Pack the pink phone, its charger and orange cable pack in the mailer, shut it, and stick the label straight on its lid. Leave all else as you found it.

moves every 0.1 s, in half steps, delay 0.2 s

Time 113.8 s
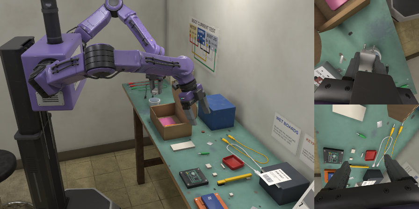C526 R543653522536593488568483572081e456578483 L500673626500600500405500531033e451567667

L543500362500434500500e540516376
L539508372498440499500
L535522391498448499500
L524554428498466499500
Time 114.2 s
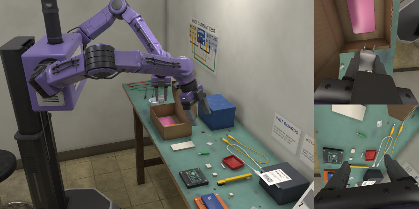C526 R543653521536593488568483572081e456578483 L508674603499600501400499491033e459569645

L513578464
L504586489
L502572501
L501548503501500498500
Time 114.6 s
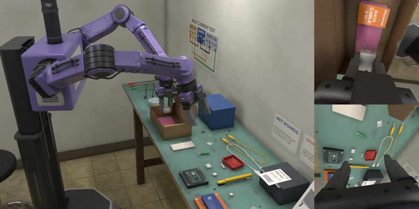C526 R543653521536593488568483572081e456578483 L511683590499600500404499472033e463578635

L499526502
L500512500
L500508500500500500510
hold
